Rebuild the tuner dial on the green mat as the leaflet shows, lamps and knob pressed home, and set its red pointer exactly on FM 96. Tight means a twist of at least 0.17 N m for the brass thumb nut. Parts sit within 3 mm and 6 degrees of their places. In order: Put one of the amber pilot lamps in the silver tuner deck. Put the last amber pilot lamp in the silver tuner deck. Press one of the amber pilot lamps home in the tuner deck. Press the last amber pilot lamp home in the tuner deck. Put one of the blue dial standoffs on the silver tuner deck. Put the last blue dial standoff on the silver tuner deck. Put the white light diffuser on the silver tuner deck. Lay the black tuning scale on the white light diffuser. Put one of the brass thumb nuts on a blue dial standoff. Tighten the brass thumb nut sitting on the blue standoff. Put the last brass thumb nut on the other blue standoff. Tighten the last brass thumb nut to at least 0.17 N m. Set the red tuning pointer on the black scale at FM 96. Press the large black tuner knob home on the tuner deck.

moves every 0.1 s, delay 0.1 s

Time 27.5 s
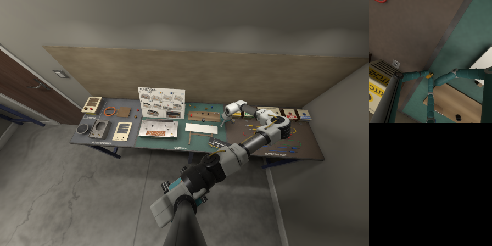C562 R597771394509598515401509506015t500489700i514508646m489507700e619645317 E465562

hold
hold
hold
hold
R499500499
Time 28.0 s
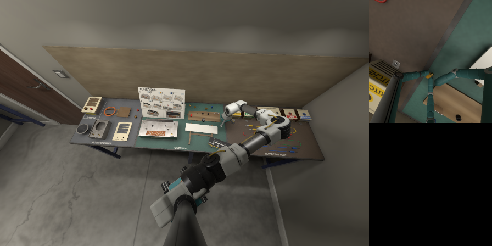C562 R597771394509598515401509506015t500489700i514508646m489507700e619645317 E465562

hold
hold
R499495499
R499491499
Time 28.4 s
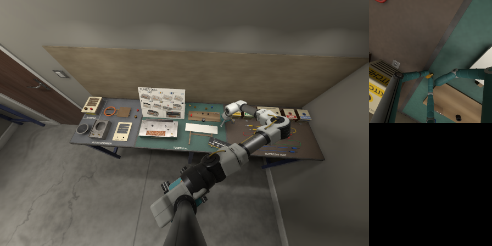C562 R597771394509598515401509506015t500489700i514508646m489507700e619645317 E465562

R499488499
R500487499
R500490499
hold
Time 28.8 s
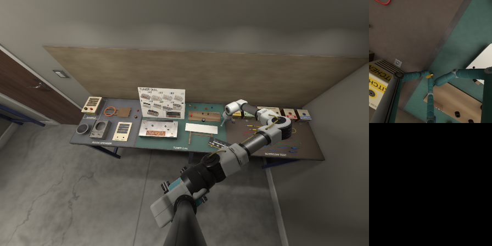C562 R597768394509598515401509506014t500489700i514508646m489507700e619644316 E465562

hold
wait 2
R495498495
R490498490
R483499484
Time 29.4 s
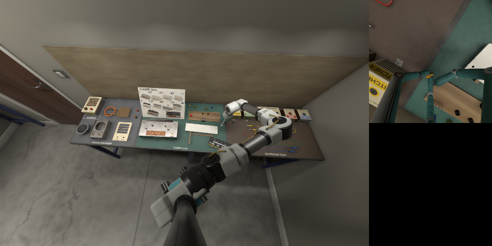C562 R597768394509598515401509506014t500489700i514508646m489507700e619643315 E465562

R478501480
R479504481499499500500
R482507484
R489508490
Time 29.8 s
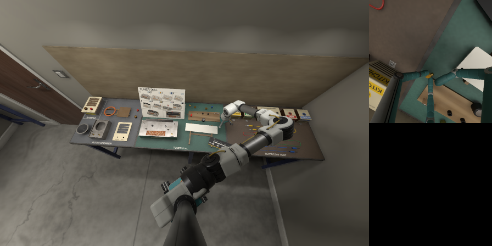C562 R591768388509598515401509506014t500489700i514508646m489507700e619642315 E465562

R493507494
R497505497
R499503498
hold
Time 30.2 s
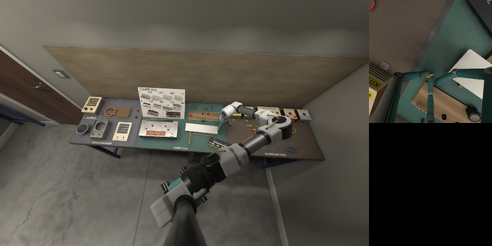C562 R589771386509599514401509505014t500489700i514508646m489507700e619643316 E465562

hold
hold
hold
hold
hold
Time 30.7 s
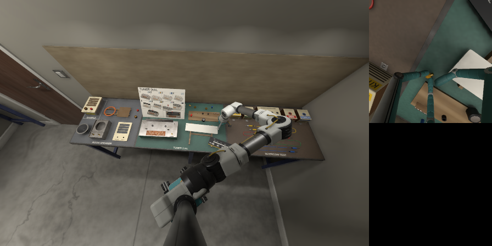C562 R589771387509599514401509505014t500489700i514508646m489507700e619643316 E465562

hold
Rt500498499m497502500
hold
hold
Rt500497500m499500500
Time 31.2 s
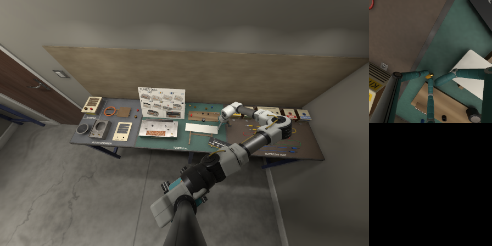C562 R589771386509599514401509505018t500487699i514508646m486508700e619643316 E465562

Rt500496500
Rt500496500m500499500
Rt500496501m499500500
Rm500501500
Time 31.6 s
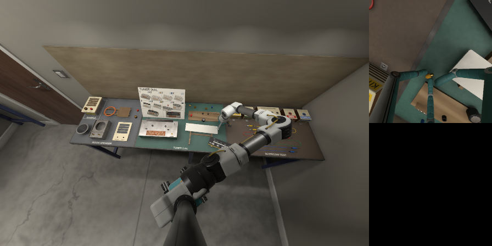C562 R589771387509599514401509505022t500481700i514508646m486508700e619643316 E465562

Rm500501500
Rt500500499
Rt500501500m499500500
hold
hold
Rt500503500m501499500
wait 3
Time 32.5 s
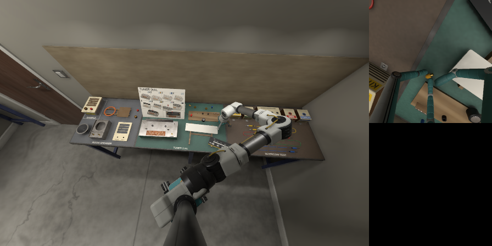C562 R589771386509599514401509505019t500485700i514508646m486508700e619643316 E465562

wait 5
R500497498
R500494498
R500489499500497500500e502500496
R499484499499493500500e503499494
R500482500496482500500
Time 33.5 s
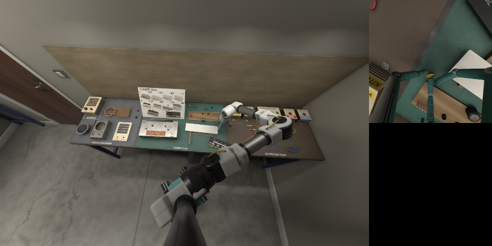C562 R589769386509599514400509503019t500485700i514508646m486508700e620643315 E465562

R501482500493469500500
R502483501490456501500
R502484502489446502500
R503484503489440504500
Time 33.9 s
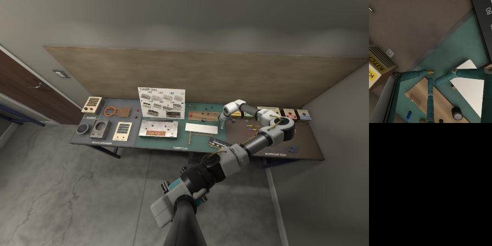C562 R590764387504600507408507463019t500485700i514508646m486508700e620642314 E465562

R502484503490436506500e500512504
R502485503491435508500e500513504
R502485502492434509500e498517509
R502485502494434511500
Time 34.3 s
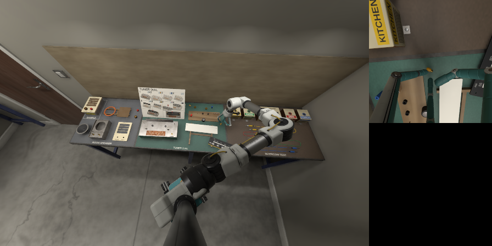C562 R590760387496600497445496416019t500485700i514508646m486508700e620644314 E465562

R502485503495434513500
R503485503496435515500
R503485503497435517500
R503486502499436519500
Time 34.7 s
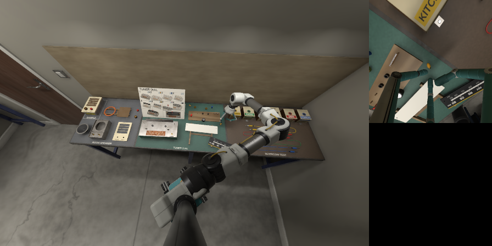C562 R591755388487598484523487404019t500485700i514508646m486508700e619649318 E465562

R503486502501437521500
R503486502502438523500
R502486502503440524500
R502490502504445523500
